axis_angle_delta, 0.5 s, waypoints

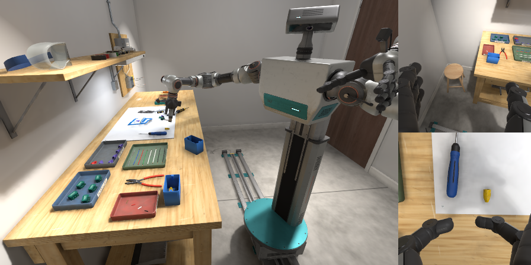R 571 -470 88, 20 -5 -98, -31 -95 -1, 30, tips 0 -25 129, 23 102 130, 0 23 131, -23 102 130. L 353 365 415, 86 -12 -50, -19 -98 -9, 126, tips 0 76 145, 23 -74 147, 0 -74 147, -23 -74 147. Base. Camera 908 616 543, -40 -80 -44, -89 46 -2

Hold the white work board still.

right position: 0.9 -6.1 -3.0; rotation: 0.20 0.88 -0.43 12.8; gripper: 3.0; thumb: 0.0 0.0 0.0; index: 0.0 -0.1 0.1; middle: 0.0 0.0 0.0; ring: 0.0 -0.1 0.1
left position: 0.1 -0.1 0.0; rotation: 0.99 -0.08 0.07 0.1
base: 0.0 0.0 0.0
